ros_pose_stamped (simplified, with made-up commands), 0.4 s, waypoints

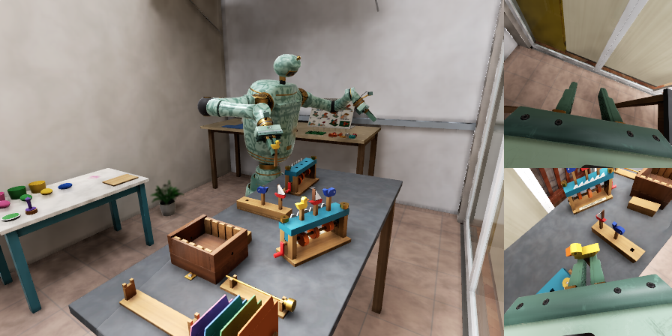R 413 -584 202, 59 -41 -69, -57 -82 1, 9. L 574 324 221, 69 11 -71, 18 -98 2, 40. Base. Camera 1010 -1554 503, -57 77 -31, 81 58 -4
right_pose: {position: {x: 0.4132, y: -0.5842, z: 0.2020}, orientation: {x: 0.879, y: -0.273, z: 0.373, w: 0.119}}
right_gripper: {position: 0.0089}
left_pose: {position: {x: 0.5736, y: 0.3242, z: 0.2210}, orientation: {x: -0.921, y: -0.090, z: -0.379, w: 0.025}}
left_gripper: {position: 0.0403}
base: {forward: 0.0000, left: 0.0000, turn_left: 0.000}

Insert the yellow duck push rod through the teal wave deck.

right_pose: {position: {x: 0.4302, y: -0.4994, z: 0.2116}, orientation: {x: 0.919, y: -0.068, z: 0.386, w: 0.028}}
right_gripper: {position: 0.0003}
left_pose: {position: {x: 0.5734, y: 0.3242, z: 0.2212}, orientation: {x: -0.920, y: -0.090, z: -0.380, w: 0.025}}
base: {forward: 0.0000, left: 0.0001, turn_left: 0.000}
